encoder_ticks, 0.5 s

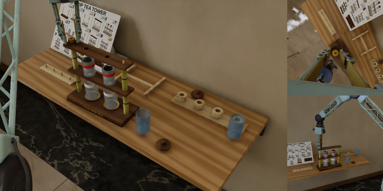R joints -24 43 87 0 50 -11, 820 351 309, 0 0 -100, 58 -82 0, 39. Torso joints 162. Base. Camera -164 -387 957, 72 30 -63, 39 -92 0
1775,2537,3039,2046,2617,1920,39,162,0,0,2048

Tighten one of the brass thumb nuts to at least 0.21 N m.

1775,2537,3040,2047,2616,1390,39,162,0,0,2048
